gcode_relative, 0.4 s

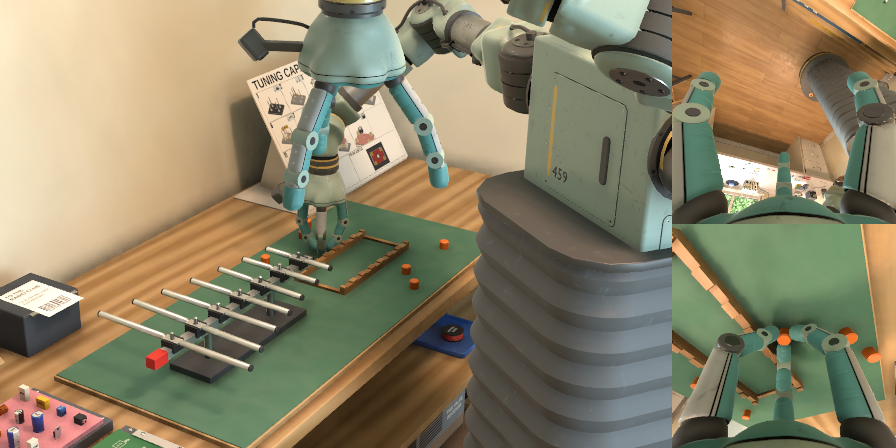R 202 -651 28, 0 0 -100, -41 -91 0, 14, tips 0 -15 147, 14 8 147, -13 7 147. L 525 227 535, 0 0 -100, 0 -100 0, 142, tips 0 82 147, 71 -41 147, -71 -41 147. Base. Camera 911 1122 906, -35 -85 -40, -92 38 1

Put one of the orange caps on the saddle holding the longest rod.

T1 G91 G1 X0.2 Y-0.2 Z10.3 A0.0 B0.0 C0.0 S0.0
T1 M100 (thumb) 0.0 6.4 -4.4
T1 M100 (index) -14.1 -8.1 -7.1
T1 M100 (middle) 13.5 -7.9 -7.2
